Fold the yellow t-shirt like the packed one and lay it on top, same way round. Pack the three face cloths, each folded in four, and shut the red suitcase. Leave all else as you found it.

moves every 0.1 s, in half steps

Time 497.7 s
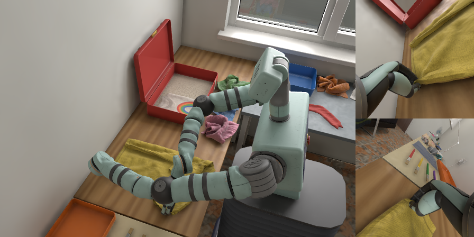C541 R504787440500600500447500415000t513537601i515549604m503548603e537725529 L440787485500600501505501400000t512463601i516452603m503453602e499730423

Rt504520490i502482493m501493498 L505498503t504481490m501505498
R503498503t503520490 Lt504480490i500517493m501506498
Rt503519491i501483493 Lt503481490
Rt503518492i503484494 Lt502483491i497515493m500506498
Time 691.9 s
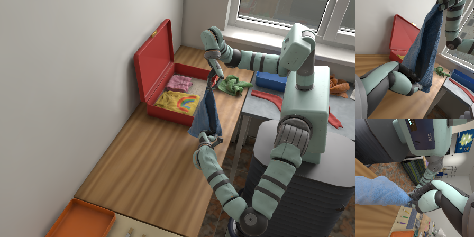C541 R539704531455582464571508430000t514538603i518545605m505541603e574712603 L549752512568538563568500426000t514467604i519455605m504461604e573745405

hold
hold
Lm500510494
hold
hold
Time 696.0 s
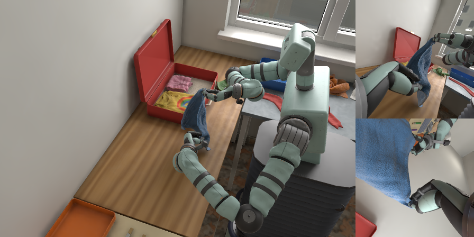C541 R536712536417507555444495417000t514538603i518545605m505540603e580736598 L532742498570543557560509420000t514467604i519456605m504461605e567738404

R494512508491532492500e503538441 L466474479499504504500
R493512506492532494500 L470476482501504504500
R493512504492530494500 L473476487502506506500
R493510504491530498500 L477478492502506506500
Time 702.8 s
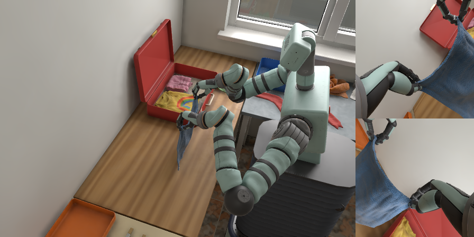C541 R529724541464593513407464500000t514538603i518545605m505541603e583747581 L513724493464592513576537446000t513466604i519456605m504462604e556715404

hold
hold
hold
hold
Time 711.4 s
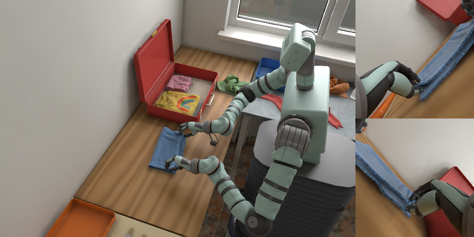C541 R519784544445582516420443517015t512527604i518553605m503556605e600761598 L504784492445582516577557473011t513473605i518449605m503449605e582759413

R516494497t500496500i499505500m500506500 L513494496t500502500i500498500m500498500
R525494494501496498500t500496500i500504500m500505500 L522492491499502498500t500504500i500496500m500496500
R531492493503494495500t500496500i500504500m501504500 L532492488497502497500t500502500i500498500m500498500
R529490493502492493500 L530490489496502495500t500504500i500496500m500496500
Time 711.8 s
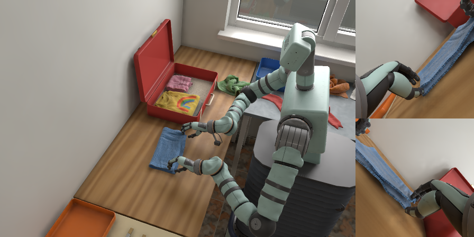C541 R523783543446583516418444515025t512523604i518559605m503562606e602762599 L508783490446583515578556472018t512476605i518445605m503445605e584758410

R525488494502490491500t500497500i500503500m501502500 L522488491495504491500t500502500i500498500m500498500
R518482497502488485500i500501500e493486517 L515480493492506488500t500504500i500497500m500497500
R511474501503488482500t501497500i500502500m500500499e484478517 L509472495492508486500
R505464503503488482500i500501500 L505464496492508486500t500503500i500497500m500497500
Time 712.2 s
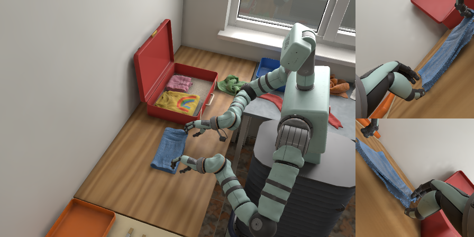C541 R527780542454588513412453506030t512520604i518562605m504564605e602760602 L512779488454588513581548465025t512480604i518442605m503442605e581752406

R505460503501486481500 L505460496492508486500
R505462503502488485500t500499500m500498500 L504462499492508488500t500502500m500498500
R503470503501492489500i499500500 L502470499495506491500e467464493
R502482501m500498500 L502482499498502494500
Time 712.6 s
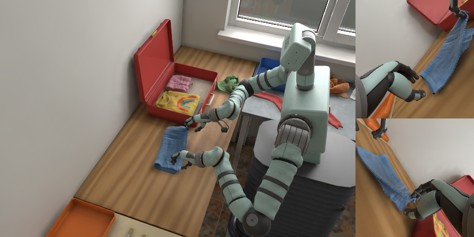C541 R528773543463593510407463498031t513519604i518562605m504563605e599756604 L512772488463592511583538459029t512482604i518440605m503440605e574743403

Ri499499500m500498500
Rm500497500
hold
hold
Ri500500501
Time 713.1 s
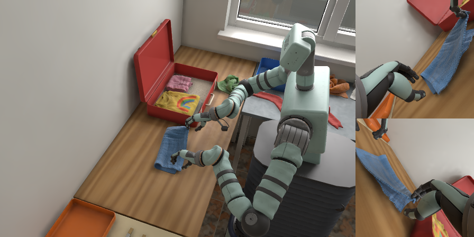C541 R528772543464593510407464498030t513518604i517561605m503561605e598756604 L512772487464593511583537459030t512482604i518440605m503439605e573742403

hold
R499498502499500498500 L499498504499500498500
R495498504498502494500t500499500 L494500508498500494500
R489498505497504490500i501501500 L489504514498500488500
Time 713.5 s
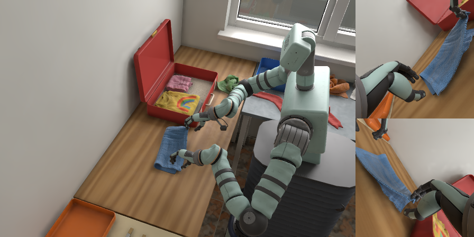C541 R527772543467594510406467499030t513518604i517560606m503560605e598756604 L511773489467594510584534458030t512482604i518440605m503439605e572743404

R483498507497504489500 L484506517499500484500
R481502508498504488500e484486494 L484508517499500482500
R483502507496504487500i500501499 L486510517499500482500
R483502507494506487500m500500499 L488514514497498482500
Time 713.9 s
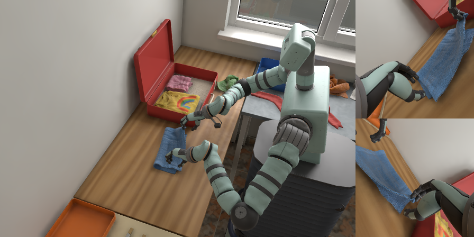C541 R523773544477597508403477503030t513518604i518561605m504560605e595754602 L508776492481598509588521459030t512482604i518440605m503439605e565742408

R481506508494508487500 L489516514495498485500
R481508508494508487500 L491518513493498485500
R484510509495508489500m500501500 L493520511493496485500
R489512505495508489500i499500500 L494520508494496487500
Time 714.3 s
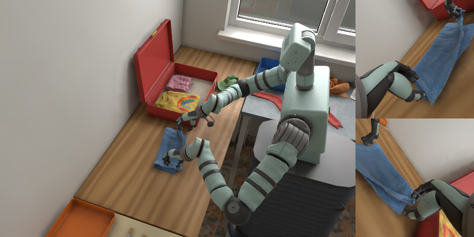C541 R519776546487599505401487510031t513518604i518561605m503561604e593753600 L506781494492600504591509460030t512482604i518440605m503439605e560744414

R497512503495508489500m500501501 L493516506495498489500
R506514500495508489500 L495514506495498491500
R516516497495506489500i500500501 L495510506496500493500
R520516496497504490500 L490504503496500495500
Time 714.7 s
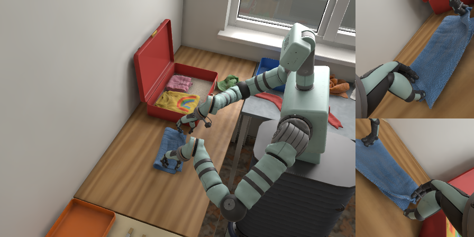C541 R521780545496600501401496516031t513518604i518562605m503561605e593754597 L504785495499600500592501460030t512482604i518440605m503439605e558744417

R519514494498502492500i500499500 L484500503
R517510495498500494500i500499500 L482498503
R513506496 L485496505500500500500
R508502500499500498500i500499500 L490496503
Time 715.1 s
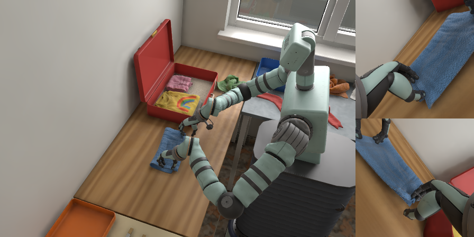C541 R524783544500600501401499516031t513518604i518561606m503561605e594756596 L500785496500600500592500461030t512482604i518440605m503439605e556744420

hold
hold
L502502501
Re496494507 L502506501
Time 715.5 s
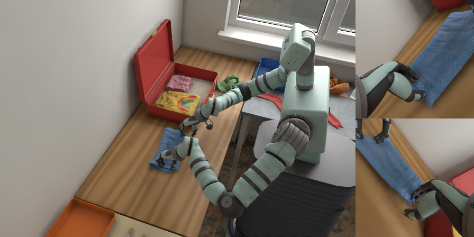C541 R524783544500600500401500516031t513518604i518561606m503561605e594757596 L500785496500600500592500461029t512482604i518440605m503440605e555744420

L502504501
R503498503m500499500 Lt501500500
R504496505 Li499499500
R502494508
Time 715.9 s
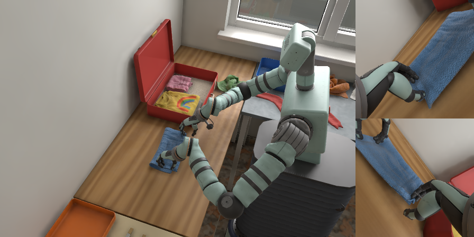C541 R524783545500600500401500516030t513518604i518560605m503561605e594756597 L500786496499600500592501461029t512482604i518440605m503440605e556745420

R502494508 Lt501499500
R503494510
R503494510 Li500499501
R503494510m500501500
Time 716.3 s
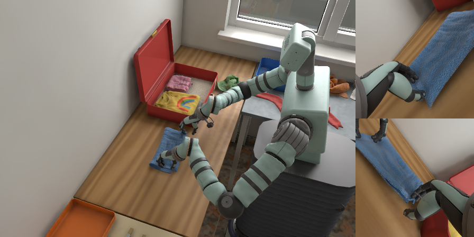C541 R524782547500600500401500516030t513518604i518560605m503560605e595756598 L500786496499600500592501461029t512482604i517440605m503440605e556745420

R503494510 Lt502500500
R503494510i500501499 Lm501500500
hold
hold
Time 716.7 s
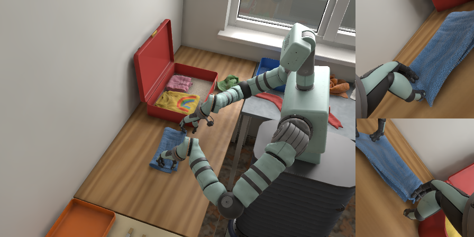C541 R525782548500600500401500516031t513518604i518561605m503561605e595756599 L500786496499600500592501461029t513482604i517440606m504440605e556745420

R501498502 Li501498500
hold
R502498499t500497500i500502500m500503499
R503500489i500503501 Lt500500501m499500501
R502502480t500497500i500504501m500504500
R503500482t500496500i500504500m500504500 Li500498500
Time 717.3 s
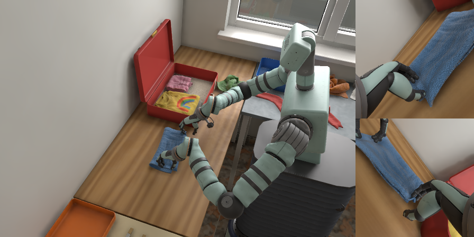C541 R525783546500600501401500516036t513515604i518564605m503564605e595756598 L500786496499600500592501461029t513481605i518440605m504440605e556745420

R505500488t500497500i500502500
R507498494t500495500i500504500m500504500 Lm500499500
R508498498t500497500i500502500m500502500
R510498497t500495500i500505500m500505500
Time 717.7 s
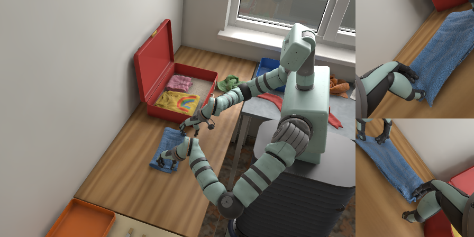C541 R526783544500600500401500516045t512511604i518568605m503568605e595757597 L500786496499600500592501461029t513481605i518440605m503440605e556745420

R510498499t500498500i500502500m500502500 Lt500501499
R508498500t500495500i500505500m500505500
R506498500t500498500i500502500m500502500
R508496498t500494500i500506500m500506500
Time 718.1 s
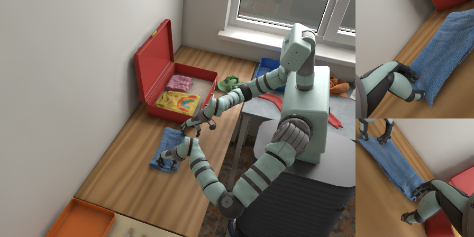C541 R527783544500600500401500516053t512507605i518572605m503572605e596758596 L500786496500600500592501461029t513482604i518440605m503440605e556745420

R508496498t500498500i500502500m500502500
R508498500t500493500i500506500m500506500
R508498500t500497500i500502500m500502500 Lm500499500
R506496500t500493500i500506500m500506501
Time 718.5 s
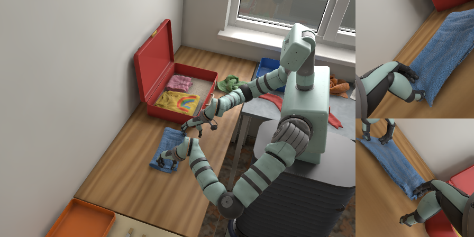C541 R529783543500600500401500516063t512502605i518577605m503577605e596758596 L500786496499600500592501461029t513482604i518440605m503440605e556745420

R506496500t500497500i500502500m500502501 Lt500500501i500499501
R506498500t500494500i500507500m501507500
R506498500t500497500i500503500m501503500
R507498502t501494500i499506500m500507500
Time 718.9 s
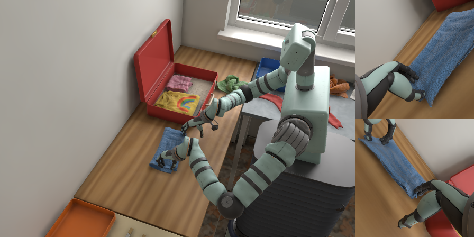C541 R530783543500600500401500516075t512496605i518583606m504583605e597759596 L500786496499600500592501461029t513481605i518440606m503440605e556745420

R507498502t501497500i499503500m500503500
R507498502t500495499i500505499m500506500
Ri500503499
R504496501t500497499 Lt500501500i500498500
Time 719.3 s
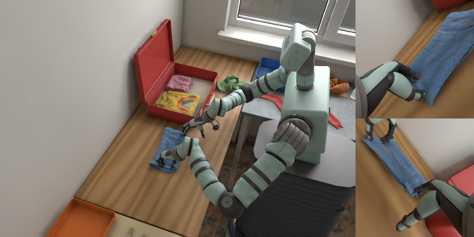C541 R531783543500600500401500516081t513491604i518588605m503588606e598759597 L500786496499600500592501461029t513481605i518440606m503440605e556745420

hold
hold
hold
Rm500499500 Lm500499501
Ri499502499m500485499
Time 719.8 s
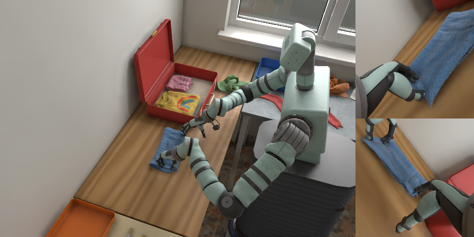C541 R531783543500600500401500516081t513490603i518588605m504589606e598759597 L500786496499600500592501461029t513481605i518440605m503440605e556745420

Ri497501499m500462488
Ri496501499m501451467
Ri496502499m502464461 Lt499501499
Rm502483468
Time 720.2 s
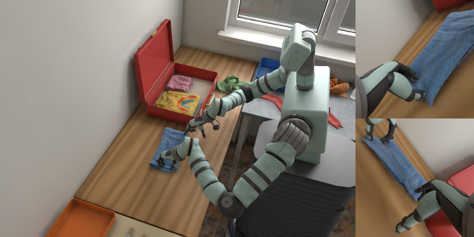C541 R531783543500600500401500516060t513490603i513586605m505538572e598759597 L500786496499600500592501461029t513482604i518440605m503440605e556745420

Rm501496485
Li500498500
Rm500500498 Lt500501500
R500490500500498500500 L502492499
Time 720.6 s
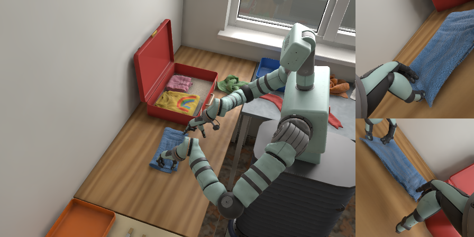C541 R531783543500600500401500516060t513490603i513589604m505537563e598759597 L500785496499600500592501461030t512482604i518439605m503440606e556745420

R500478500500494500500 L501478498501502502500t500501501m500499500
R498468501500490500500e487482512 L503462495501506504500
R496462499498484501500 L506450492504508505500i500501500m500501500
R493464496498476501500 L507448488504510507500t500499500m500501500
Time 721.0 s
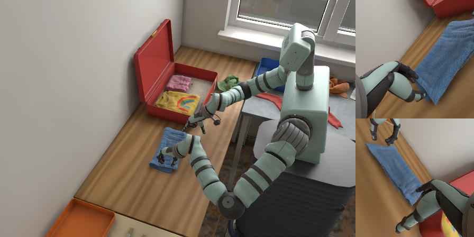C541 R529776543500600500400500506061t513490603i513589604m505537562e595756599 L501777495496600502590504456031t512483605i518438605m503439606e555741417

R487472491500470500500 L508456479502512506500
R483478486500468500500 L506462471501512504500i500501500
R480480483500468500500 L506468465503512503500
R478482482500466500500 L507470462503512503500
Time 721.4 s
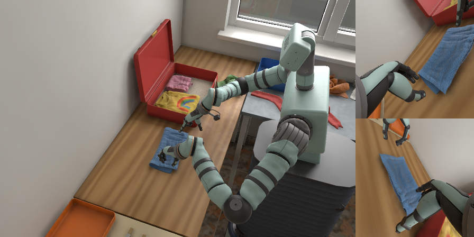C541 R525772539500600501402500481061t513490603i513589604m505537562e591751601 L502770488493600505585508448030t512482604i518440605m503440606e558733409

R477484478498466501500 L509472460504512505500
R477486478498468501500 L509474462504512505500
R477488478501468502500 L510476464501512504500
R477492478501468502500 L511478467501512504500
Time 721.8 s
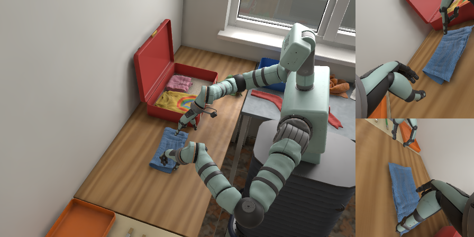C541 R519770534500600501410500457061t513490603i513589604m505537562e586746600 L503765479490599507580512441030t512482604i518440605m503440606e564724400

R477494480498468501500 L511480474503510503500
R480496481498466501500 L510482478503508503500
R482496480500466500500 L511484480501506504500
R484498482500468500500 L509484481501504504500
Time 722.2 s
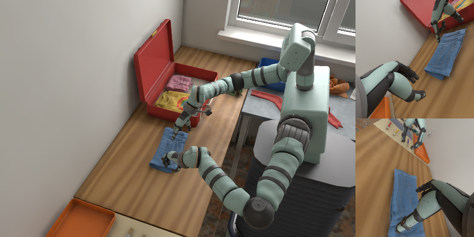C541 R514770529500600501424501435061t513490603i513589604m505537562e582742596 L505761474488599510576516436030t512482604i518440605m503440606e570716395

R484498482498468501500 L509484483502504501500
R482500482498468501500 L510484484502504501500
R484500482501466502500 L510486484502504501500
R485502484501466502500 L511486486502504501500
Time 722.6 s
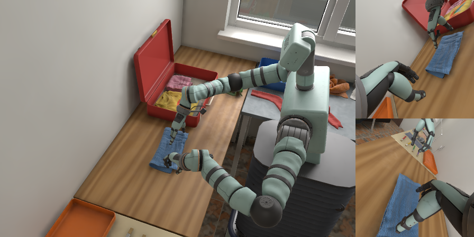C541 R510770525500600500443500418061t513490603i513589604m505537562e579738591 L506759471487598512573518434030t512482604i518440605m503440606e573710392

R484502482500468500500 L511486488501504504500
R484504482500468500500 L512490490501504504500e511480495
R485506484501466502500 L512492492502504501500
R487506485501470502500 L511492495502504501500
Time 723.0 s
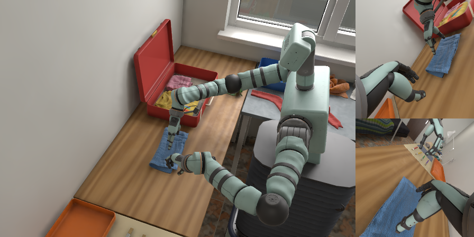C541 R506772521500600500466500406061t513490603i513589604m505537562e575734582 L508757469485598514571520432030t512482604i518440605m503440606e576705391

R492506488500478500500 L509494495
R498504492500486500500 L508494498501502502500
hold
L504496501
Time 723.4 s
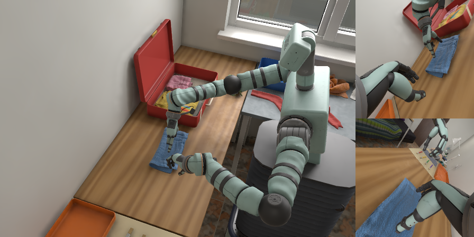C541 R505773519500600500474500403061t513490603i513589604m505537562e573731576 L509757468485598515570521432030t512482604i518440605m503440606e578704390

hold
hold
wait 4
Rm500500501 L504496499
Ri502500500m499501510
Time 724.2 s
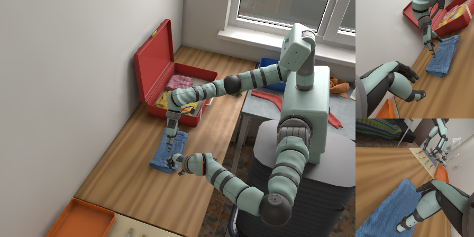C541 R505773520500600500474500404060t513490603i513589604m505537563e573731576 L509757468485598515570521432030t512482604i518440605m503440606e578704390

Ri503500500m499508527 L504496501
Ri504501500m498532539
Ri504502499m499550532
Rm499545517
